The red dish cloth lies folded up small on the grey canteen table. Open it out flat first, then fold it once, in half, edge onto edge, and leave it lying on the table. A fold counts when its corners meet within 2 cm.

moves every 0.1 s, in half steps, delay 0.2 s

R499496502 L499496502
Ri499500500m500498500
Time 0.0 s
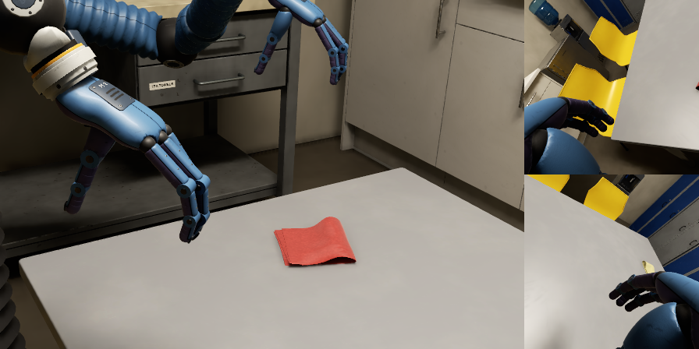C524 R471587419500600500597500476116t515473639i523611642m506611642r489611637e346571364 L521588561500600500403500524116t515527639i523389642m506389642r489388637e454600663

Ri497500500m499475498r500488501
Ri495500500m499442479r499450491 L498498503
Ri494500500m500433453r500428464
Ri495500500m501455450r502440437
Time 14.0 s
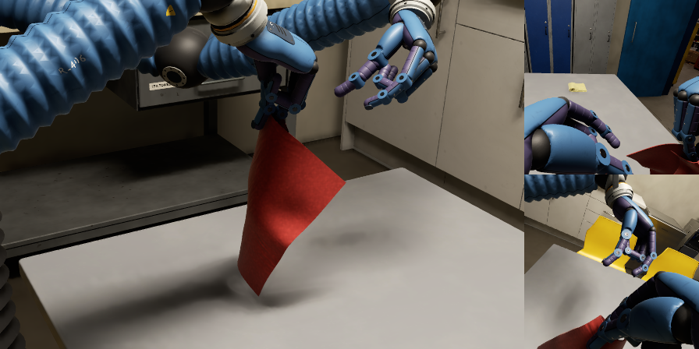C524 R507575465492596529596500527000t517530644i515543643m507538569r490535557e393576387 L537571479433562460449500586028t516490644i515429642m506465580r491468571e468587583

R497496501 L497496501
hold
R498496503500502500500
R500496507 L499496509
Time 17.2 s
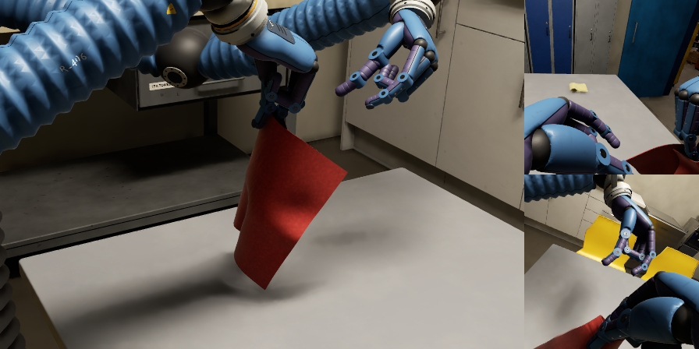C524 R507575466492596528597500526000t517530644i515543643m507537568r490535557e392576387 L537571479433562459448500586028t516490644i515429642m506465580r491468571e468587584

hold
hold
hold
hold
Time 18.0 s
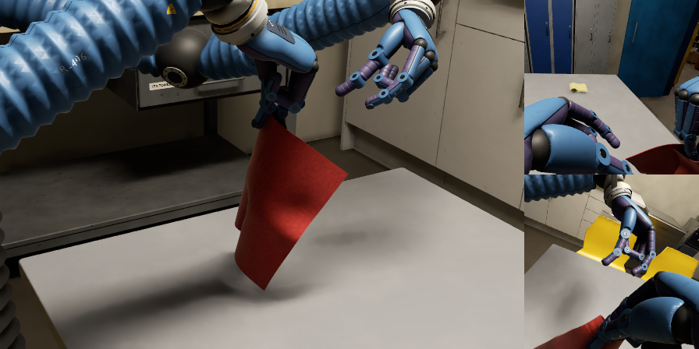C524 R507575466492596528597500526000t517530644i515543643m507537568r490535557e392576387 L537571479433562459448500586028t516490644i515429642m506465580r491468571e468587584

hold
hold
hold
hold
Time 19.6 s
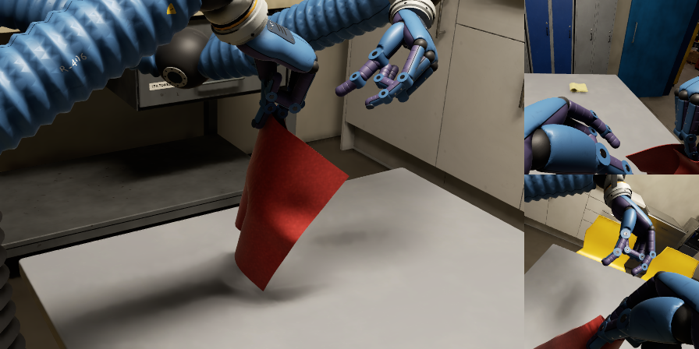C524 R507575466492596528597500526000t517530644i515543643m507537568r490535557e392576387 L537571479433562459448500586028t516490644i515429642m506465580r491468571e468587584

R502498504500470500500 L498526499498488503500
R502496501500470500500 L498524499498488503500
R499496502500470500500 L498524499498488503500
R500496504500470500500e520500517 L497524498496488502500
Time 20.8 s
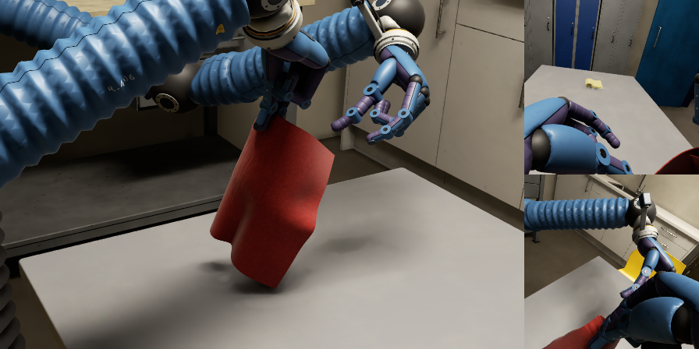C524 R507575465481595523575500566000t516530644i515543643m507537568r490535557e400577393 L537582477438558447435500576028t516490644i515429642m506465580r491468571e464602588

hold
R498496503 L499498502
hold
hold
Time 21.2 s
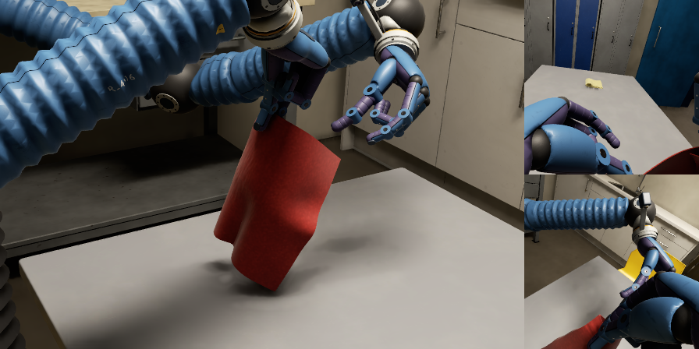C524 R507575466480595523575500566000t516530644i515543643m507537568r490535557e400577393 L538583477438558447435500576028t516490644i515429642m506465580r491468571e464602588

hold
hold
hold
hold
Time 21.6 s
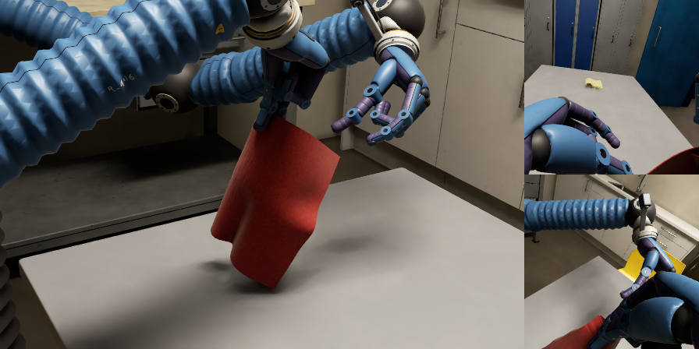C524 R507576466480595523575500566000t516530644i515543643m507537568r490535557e400577393 L538583477438558447435500576028t516490644i515429642m506465580r491468571e464602588

hold
hold
hold
hold
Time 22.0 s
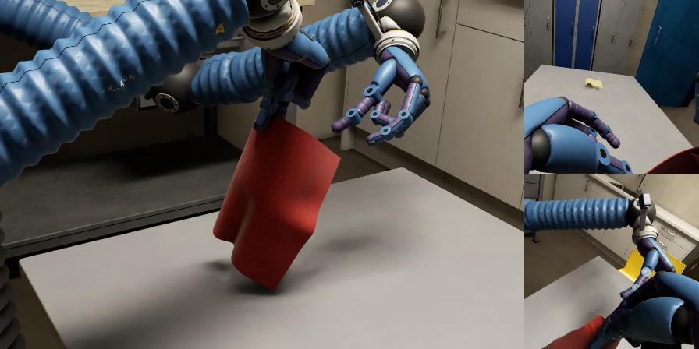C524 R507575466480595523575500566000t516530644i515543643m507537568r490535557e400577393 L538583477438558447435500576028t516490644i515429642m506465580r491468571e464602588

hold
hold
hold
hold
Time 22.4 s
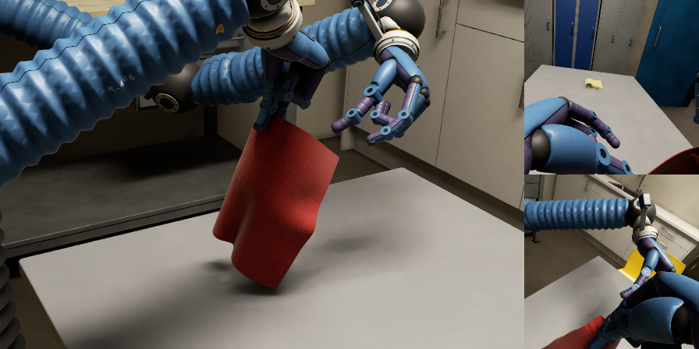C524 R507576466480595523575500566000t516530644i515543643m507537568r490535557e400577393 L538583477438558447435500576028t516490644i515429642m506465580r491468571e464602588

hold
L486508496e499506502
L475518491500502500500e494518501
L469524490500504500500
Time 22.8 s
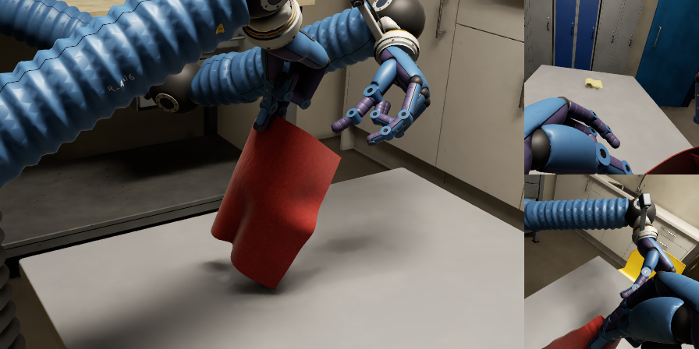C524 R507575466480595523575500566000t516530644i515543643m507537568r490535557e400577393 L537583477438558447435500576028t516490644i515429642m506465580r491468571e464602588

L470522488500504500500
L468522487500504500500
L471520489
L480512494500502500500
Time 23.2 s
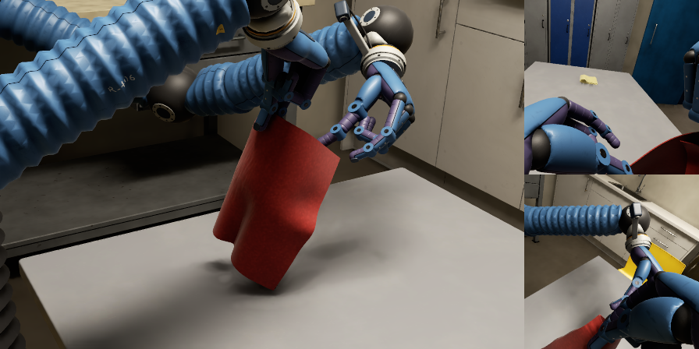C524 R507576466480595523575500566000t516530644i515543643m507537568r490535557e400577393 L531588474437558449437500577028t516490644i515429642m506465580r491468571e462607589

hold
hold
Lt499498500i500501500
Lt499495500i500504500
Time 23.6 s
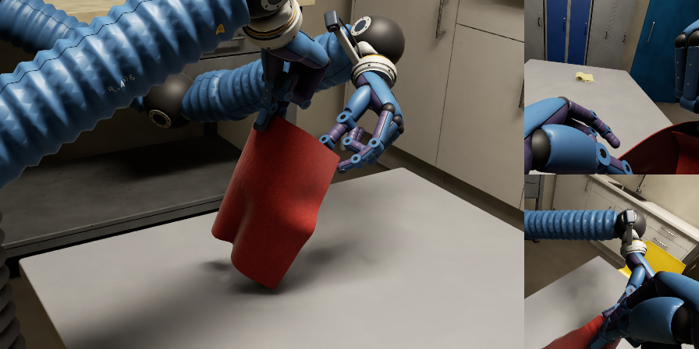C524 R507575466480595523575500566000t516530644i515543643m507537568r490535557e400577393 L528591472436558449438500578028t516490644i515429642m506465580r491468571e460610589

hold
Lt499495500i500504500
Lt499495500i500504500
Lt499495500i500504500
Lt499495500i500504500
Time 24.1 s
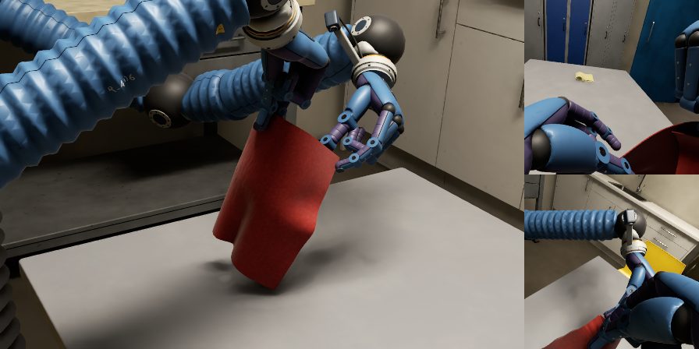C524 R507576466480595523575500566000t516530644i515543643m507537568r490535557e400577393 L528591472436558449438500578022t516486644i515433642m506465580r491468571e460610589

Lt499495500i500504500
Lt499495500i500504500
Lt499495500i500505500
Lt499495500i500505500
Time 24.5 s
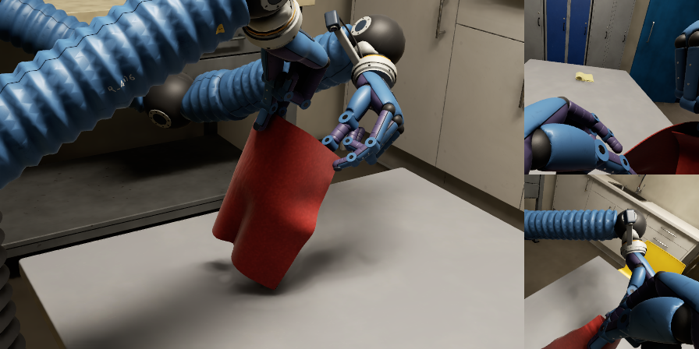C524 R507576466480595523575500566000t516530644i515543643m507537568r490535557e400577393 L528591472436558449438500578014t516481644i515438642m506465580r491468571e460610589

Lt499495500i500505500
Lt499495500i500505500
Li500505500
Lt499496500i500505500
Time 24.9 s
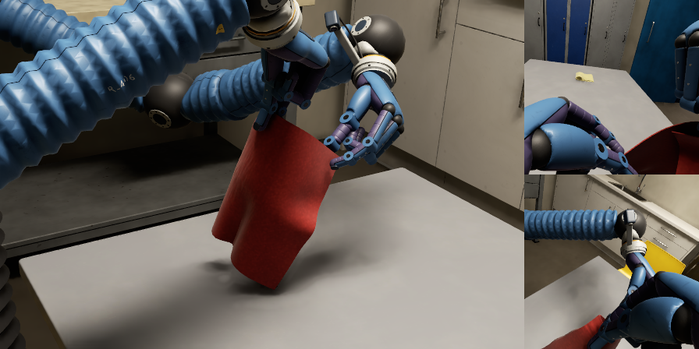C524 R507575466480595523575500566000t516530644i515543643m507537568r490535557e400577393 L528591472436558449438500578008t516477645i515443642m506465580r491468571e460610589

Lt499496500i500505500
Li500505500
Lt499497499i500505499
Lt499497499i500505499
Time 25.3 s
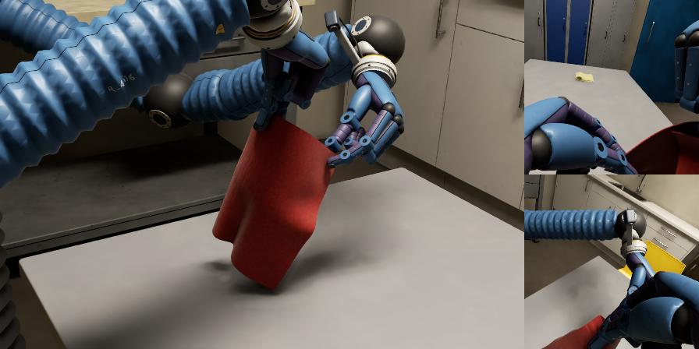C524 R507576466480595523575500566000t516530644i515543643m507537568r490535557e400577393 L528591472436558449438500578001t516474645i516450643m506465580r491468571e460610589

Lt499496499i500505500
Lt499495499
Li500505500
Lt499495499
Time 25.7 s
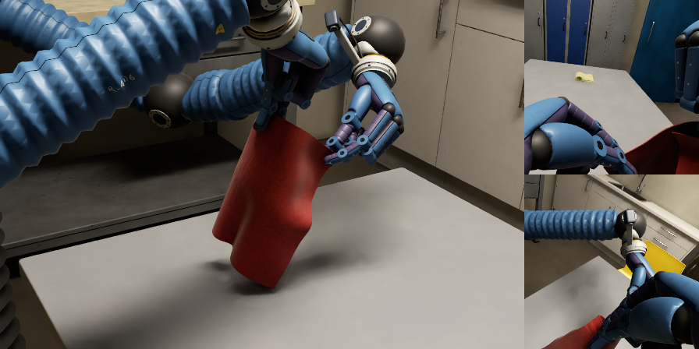C524 R507575466480595523575500566000t516530644i515543643m507537568r490535557e400577393 L528591472436558449438500578000t516472644i516455642m506465581r491468571e460610589

Lt498495500
Lt499489500i502513494m501501498r500500499
Lt500477498i504524487m501500496r500500496
Lt501467495i506531481
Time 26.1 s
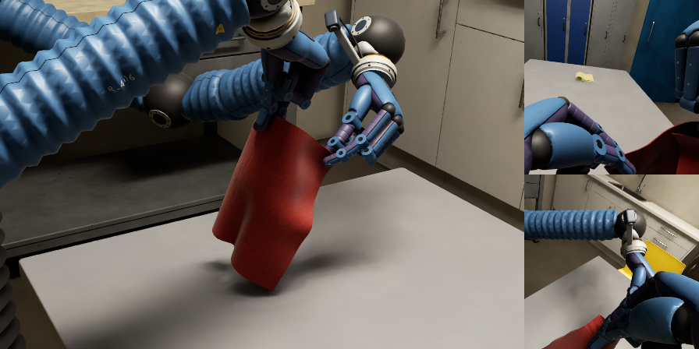C524 R507576466480595523575500566000t516530644i515543643m507537568r490535557e400577393 L528591472436558449438500578000t516470644i515455644m506465581r491468571e460610589

Lt501467494i506530481m500500496r500500496
Lm500500496r500499496
Lm500500496
Lm500500496r500499497
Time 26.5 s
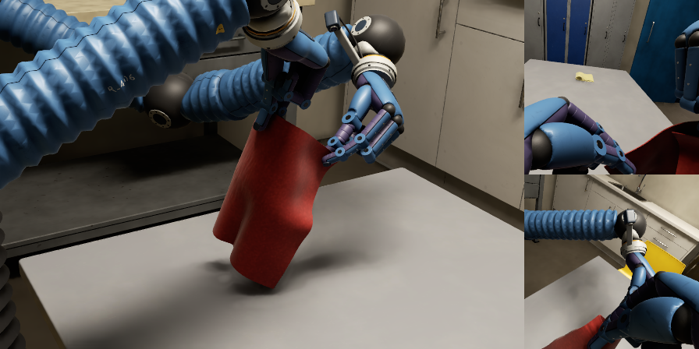C524 R507575466480595523575500566000t516530644i515543643m507537568r490535557e400577393 L528591472436558449438500578000t517468645i516457643m507465579r491468566e460610589

Lr500499497
Lm500500496r500499497
Lr500499497
Lm500500496r500499497
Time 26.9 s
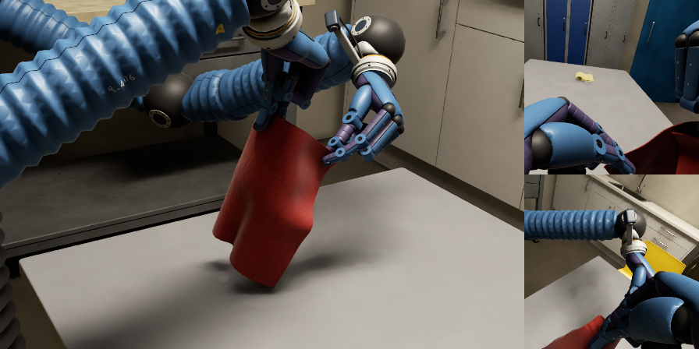C524 R507576466480595523575500566000t516530644i515543643m507537568r490535557e400577393 L528591472436558449438500578000t516468644i516457643m506464576r491467561e460610589

Lr499498498
Lm501500496
hold
hold
Lm500500496
